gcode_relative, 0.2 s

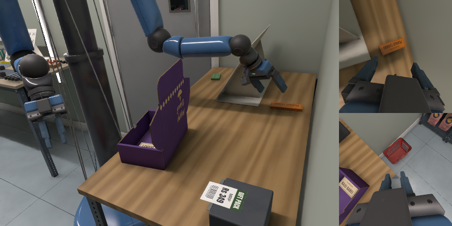R 457 -161 155, 58 2 -81, 3 -100 0, 28. L 439 614 108, 17 56 -81, 94 15 30, 94. Base. Camera 1115 -64 513, -83 31 -47, 39 91 -10

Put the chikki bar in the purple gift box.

T2 G91 G1 X-5.2 Y34.8 Z-28.6 A1.1 B9.1 C-7.8 S94.0
